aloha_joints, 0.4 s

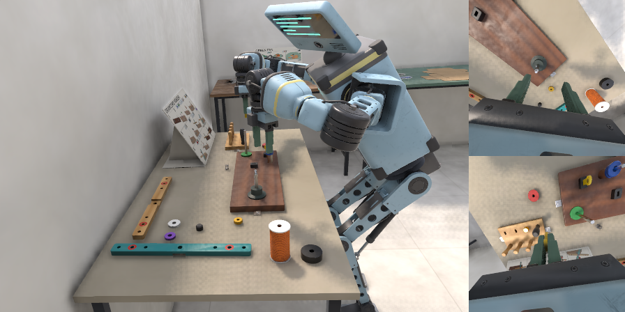R joints 126 38 -80 107 -82 101 -109, 481 -159 197, 0 0 -100, 0 100 0, 6. L joints 130 70 -79 122 103 -105 84, 414 332 212, 0 1 -100, -50 86 1, 62. Torso joints 342. Base. Camera 420 1377 617, 8 -92 -38, -100 -5 -7
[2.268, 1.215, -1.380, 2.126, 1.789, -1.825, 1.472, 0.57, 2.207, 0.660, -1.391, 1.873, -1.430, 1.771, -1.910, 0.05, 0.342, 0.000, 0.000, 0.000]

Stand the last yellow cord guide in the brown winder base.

[2.271, 1.215, -1.378, 2.126, 1.791, -1.827, 1.472, 0.57, 2.243, 0.357, -1.418, 1.750, -1.411, 1.735, -1.728, 0.00, 0.341, 0.000, 0.000, 0.000]
